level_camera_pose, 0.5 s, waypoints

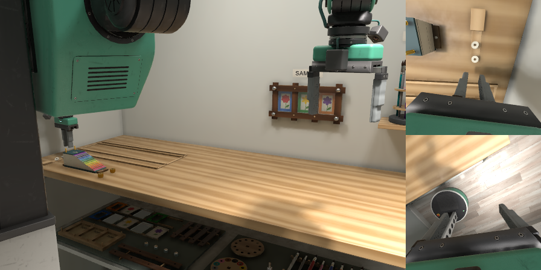R 260 103 642, 0 100 0, 66 0 -75, 110. L -598 364 1472, 0 100 1, -79 -1 61, 23. Base. Camera 424, 0 22 98, 100 1 0
R565526411500600500566500425110 L351591618500600501421499561023 B500500500

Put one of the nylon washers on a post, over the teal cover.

R565526410500600500566500425110 L349592620500600501414500552023
